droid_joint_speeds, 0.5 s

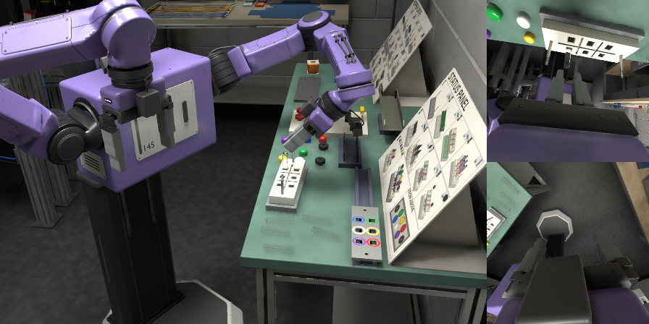R joints 170 48 43 106 1 -124 83, 390 -250 281, 0 0 -100, 0 -100 0, 94. L joints 123 54 60 105 8 -118 -68, 372 183 114, -59 -32 -74, 47 -88 0, 19. Torso joints 654. Camera 1029 -677 672, -60 63 -49, 74 67 -4

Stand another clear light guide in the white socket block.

[0.00, 0.00, 0.00, 0.01, -0.01, 0.01, 0.00, 0.00, 0.05, -0.38, 0.27, 0.05, -1.04, 0.43, 0.00, 0.75, 0.002]
